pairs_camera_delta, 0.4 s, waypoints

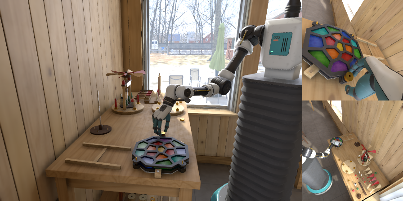R 60 160 979, 0 96 28, -71 20 -67, 33, tips 16 25 124, 25 74 126, 7 72 126, -10 40 66, -21 39 59. Base. Camera 489, 0 -96 -29

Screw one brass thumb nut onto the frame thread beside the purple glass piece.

position x=-1 y=+10 z=-24 rotation rx=+0.3 ry=-0.2 rz=-0.2 grip=-3 thumb thumb_x=-1 thumb_y=+0 thumb_z=+0 index index_x=-2 index_y=-6 index_z=-1 middle middle_x=-1 middle_y=-3 middle_z=-1 ring ring_x=+0 ring_y=+1 ring_z=-1 little little_x=+0 little_y=+0 little_z=+0 | base forward=+0 left=-1 turn_left=-0.1
